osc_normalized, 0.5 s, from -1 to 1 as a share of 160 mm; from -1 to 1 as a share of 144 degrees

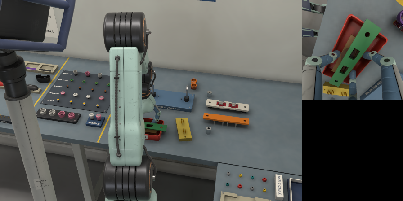R 370 -74 27, -1 0 -100, 94 -34 -1, 61, tips 0 -42 147, 32 19 146, -32 19 146. Base. Camera -628 -8 1002, 76 -7 -65, -12 -99 -2

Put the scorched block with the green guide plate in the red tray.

[0.001, 0.000, 0.027, 0.000, 0.000, 0.000, 0.06, 0.000, -0.008, 0.001, 0.013, 0.004, 0.001, -0.012, 0.004, 0.001, 0.000, 0.000, 0.000]
